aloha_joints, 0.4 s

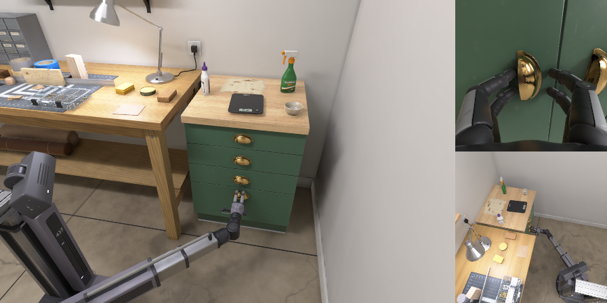R joints -43 120 140 90 -47 -90, 592 749 189, 0 100 0, 0 0 100, 52, tips 18 -33 146, 18 35 147, -18 35 147, -18 -35 147. Torso joints 45. Camera 724 -313 1273, -16 80 -58, 98 19 0
[-0.749, 0.120, 0.140, 1.566, -0.822, -1.566, 0.41, 0.018, -0.033, 0.146, 0.018, 0.035, 0.147, -0.018, 0.035, 0.147, -0.018, -0.035, 0.147, 0.045]

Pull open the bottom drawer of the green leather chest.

[-0.749, 0.120, 0.140, 1.566, -0.822, -1.566, 0.30, 0.018, -0.025, 0.146, 0.018, 0.027, 0.147, -0.018, 0.027, 0.147, -0.018, -0.027, 0.147, 0.045]
